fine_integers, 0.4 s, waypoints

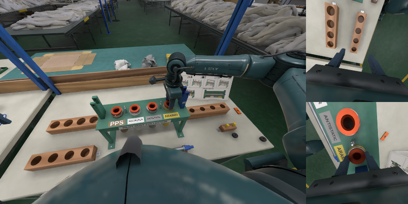R 427 -151 231, 0 0 -100, 100 -1 0, 48. L 315 430 331, 1 0 -100, -100 0 -1, 70. Base. Head -10 48. Camera 106 -13 617, 66 -11 -75, -17 -99 0
42743,-15062,23056,22297,22131,-23,4767,31539,43014,33119,-22140,22195,-109,6988,0,0,0,-1669,8420

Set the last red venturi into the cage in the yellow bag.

42753,-15055,23055,22357,22139,28,6364,31578,42990,33088,-22199,22253,-19,6988,-26,0,1,-1669,8421
